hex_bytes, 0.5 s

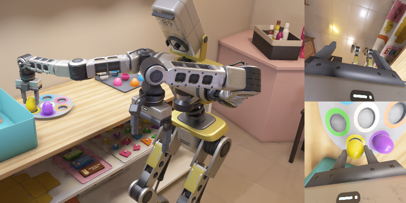R -553 814 1500, 0 100 0, 99 0 -15, 51. L 19 554 830, 0 100 0, -73 0 69, 110. Base. Camera 882, 2 46 89, 100 -5 0

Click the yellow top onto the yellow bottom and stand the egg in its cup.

7FD802884800800800605800800800800800800000800800800
